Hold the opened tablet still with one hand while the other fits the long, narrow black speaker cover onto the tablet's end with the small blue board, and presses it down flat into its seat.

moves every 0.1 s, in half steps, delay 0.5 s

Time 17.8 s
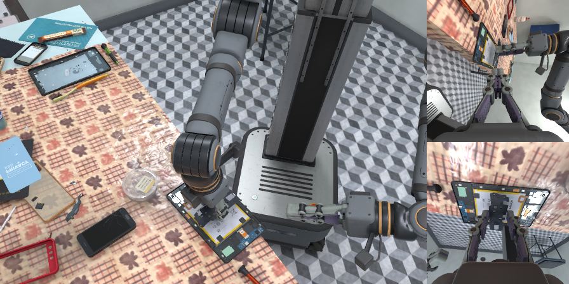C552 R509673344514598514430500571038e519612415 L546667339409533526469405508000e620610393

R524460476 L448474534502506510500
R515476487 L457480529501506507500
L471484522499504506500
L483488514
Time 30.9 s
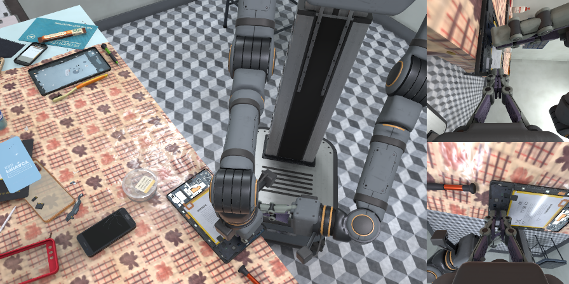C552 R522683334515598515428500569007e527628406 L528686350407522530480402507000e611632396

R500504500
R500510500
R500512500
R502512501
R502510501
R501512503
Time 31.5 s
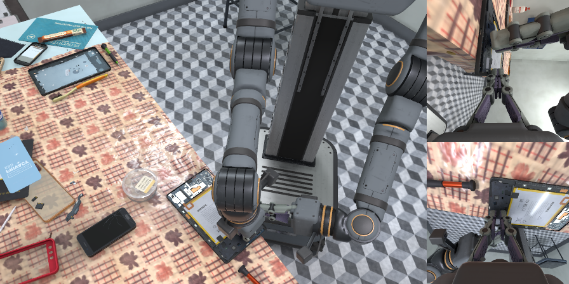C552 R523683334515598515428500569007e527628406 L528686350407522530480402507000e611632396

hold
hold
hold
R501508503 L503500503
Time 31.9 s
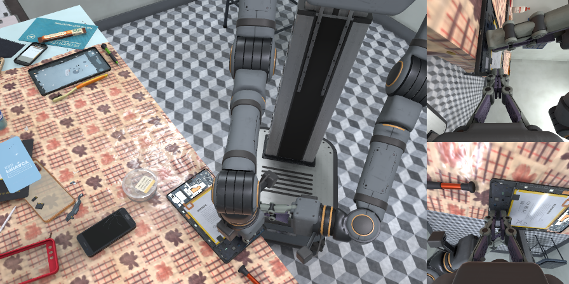C552 R523684334515598515428500569007e527628406 L528686350407522529479402508000e611632396

R501496503e500486500 L503488503e501486498
R501476503e500468500 L501470503e501466498
R501454503e500452500 L502446501e500452500
R501432503e501444498 L501430503e499450508
R503432503e501442498 L504432506e500448504
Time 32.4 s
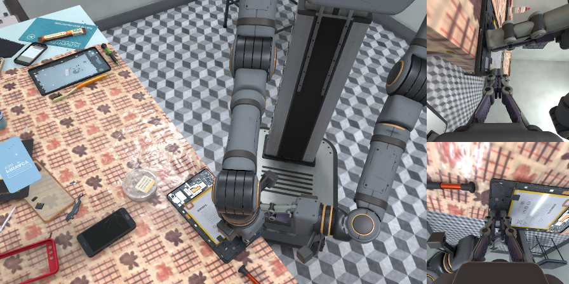C552 R523684334515598515428500569007e527628406 L528686350407522529479402508000e611632396

R503436503e500442496 L502436505e500446500
R502444501e500442496 L501444503e501442494
R500448500e500444496 L501446503e500442491
R501454503e499444497 L501452503e500438485
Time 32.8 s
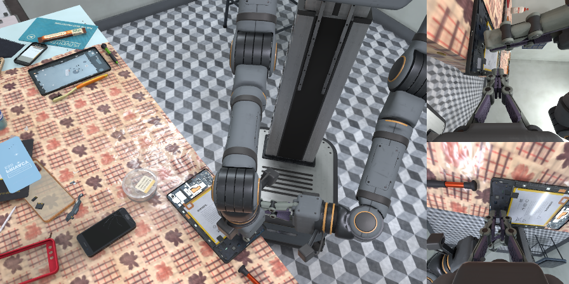C552 R523677334515598515428500569007e527622406 L528678349407522529479403507000e611627398

R501466503e499450497 L503466503e500440480
hold
L503492503
hold
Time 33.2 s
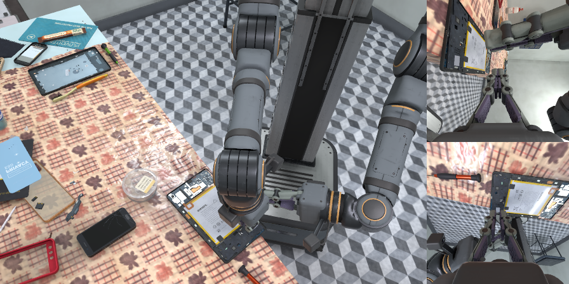C552 R523668334515598515428500569007e527613406 L528669349407522530479403507000e611619398

hold
hold
hold
L515494496
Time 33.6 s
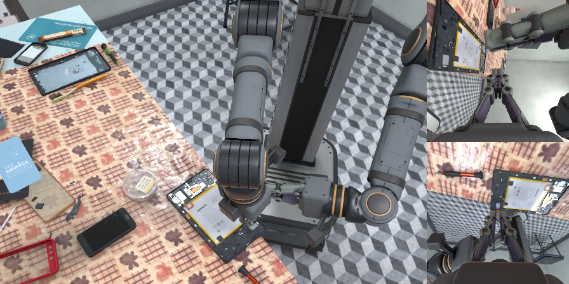C552 R523665334515598515428500569007e527607406 L528666350407522530479403507000e611612396

R500500504499500502511 L529490484
R493510512499502502500 L551486468
R482522521500504500533 L565480456500500500540
R469540536500506500500 L576474451500500500540
R457556549500508500540 L579468449500500500540
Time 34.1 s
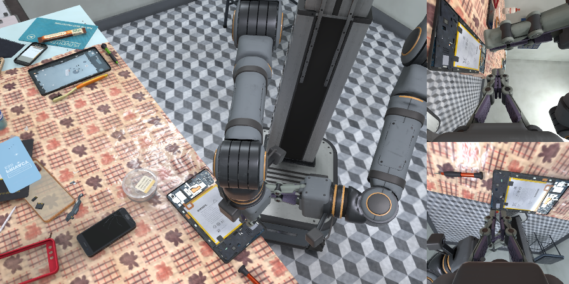C552 R523665334515598515428500569007e527607406 L528666350407522530479403507000e611612397

R451566557499510502533 L578464451500500500540
R449566556499510502529 L572464455500500500540
R457558549499510502500 L559470465499500502540
R466548538 L542476475499500502540
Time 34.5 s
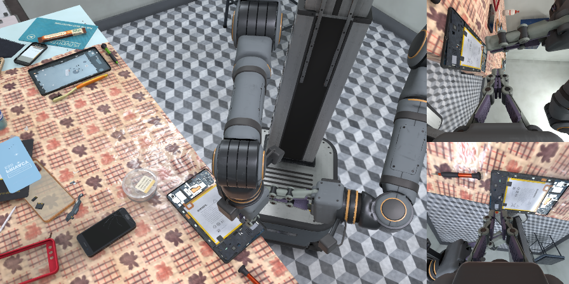C552 R521667336515598515429500570023e525609409 L536664344407523529479403507000e616611393

R478538525500504500500 L525486489500500500540
R489530515 L511490496500500500537
R497526507
R498520504
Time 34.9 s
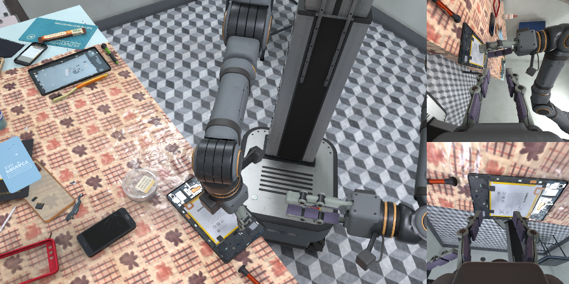C552 R512679345515598514433500574072e521615417 L550658334407523529478403507055e622610389

R502514501
hold
hold
R499510502500500500497
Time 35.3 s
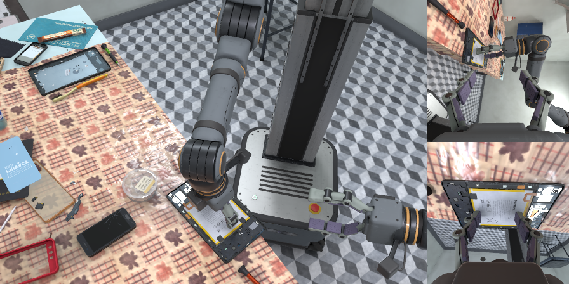C552 R509685348516598514435500576072e519616419 L553657332407523529479403507103e624609388

hold
hold
hold
hold
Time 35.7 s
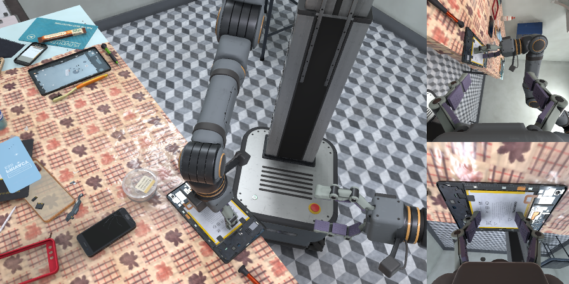C552 R509686348515598514434500576074e519615418 L553656333407522529479403508106e624609388

hold
hold
hold
L496500498
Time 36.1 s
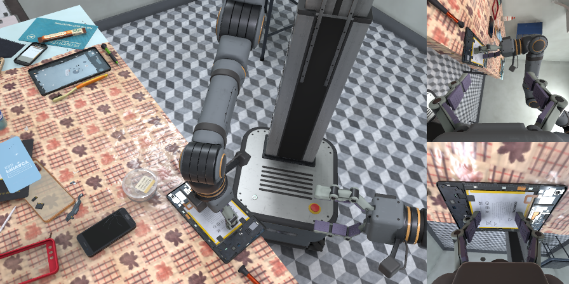C552 R509686348515598514434499576074e519616418 L553656333407522529479403508106e624609387

L496502498
hold
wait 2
R493510516498506499500
R483510534498512499500
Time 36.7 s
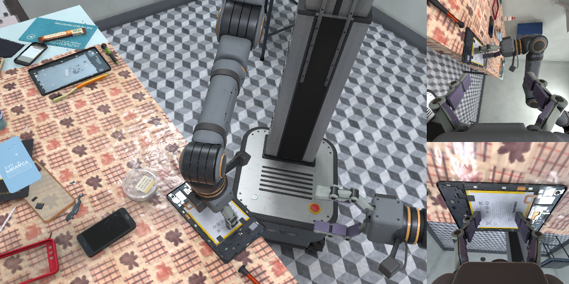C552 R509686348515598514434499576074e519616418 L553657333407522529479403507106e623608387

R467510560500522500500
R455510583503526499500
R444510598503520499500
R439508604504512500500
R434510606
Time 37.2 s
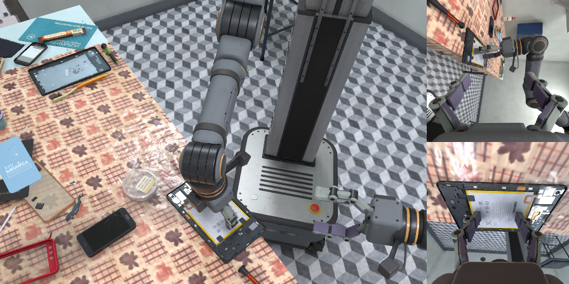C552 R509686348515598513435500576073e519617421 L553657332407522529479403507106e623608386

R432510606
R430508605
R430508605
R430506605
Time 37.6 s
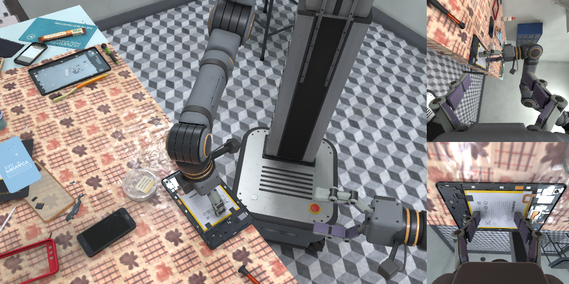C552 R502686360517598509445502584073e512622435 L553657332407522529479403507106e623608387

R432506605
R430506605
R428506604
R428504604
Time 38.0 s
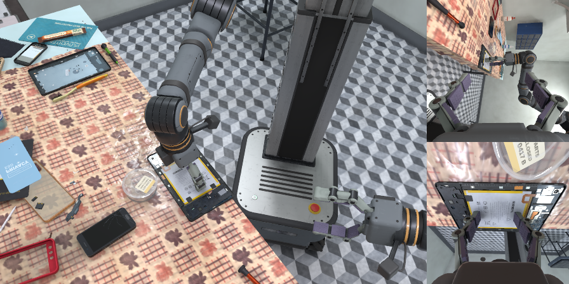C552 R491686377517598509446501584073e501621451 L553657332407522529479403507106e623608387

R428504604
R427504601
R424506598
R420508592
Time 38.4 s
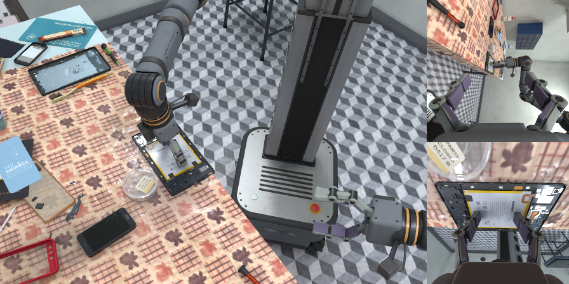C552 R480686393518598510446501584073e488614467 L553657332407522529479403507106e623608386

R416508588
R408506584
R405506583
R407506577
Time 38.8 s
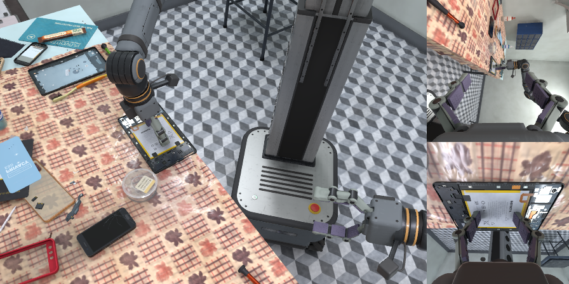C552 R468686409518598510446501584072e476599478 L553657332407522529479403507106e623608386

R416506568
R434506556
R454508541
R473508527
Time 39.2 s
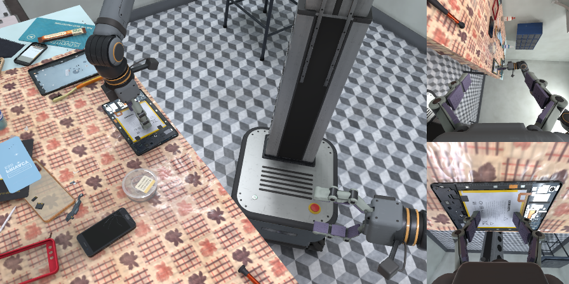C552 R454686422518598509446502584073e467585481 L553657332407522529479403507106e623608386

hold
hold
hold
R498488510
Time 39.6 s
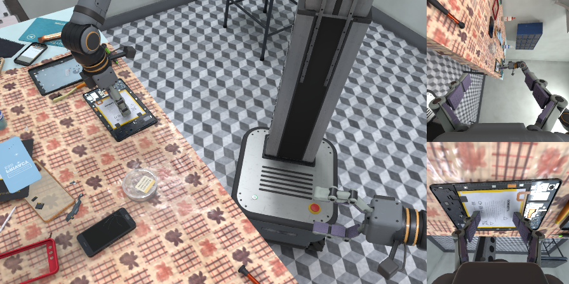C552 R441686431518598510446501584073e465580480 L553657332407523529479403507106e623608386

R495468511504500502521
R486444511508500492500
R476426509512500483535
R474428508513500480500
